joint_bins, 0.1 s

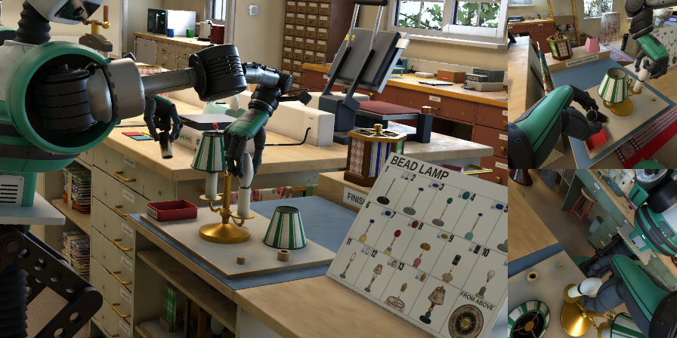R joints 109 6 -112 51 127 -115 -156, 506 -75 193, 0 0 -100, -94 -33 0, 40, tips 15 19 124, 24 74 125, 7 75 125, -10 40 66, -22 39 60. L joints 12 51 10 128 79 -76 32, 430 200 222, -11 -56 -82, -98 18 0, 22, tips 15 -29 125, 24 -65 125, 6 -66 125, -10 -42 59, -21 -40 54. Torso joints 243. Base. Camera -374 -1483 572, 52 82 -22, 85 -52 6

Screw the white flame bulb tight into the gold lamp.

128 128 128 128 128 128 128 89 128 133 128 128 125 128 128 124 128 128 128 128 128 128 128 128 128 128 128 128 128 128 18 128 128 128 128 128 128 128 128 128 128 128 128 128 128 128 128 128 128 128
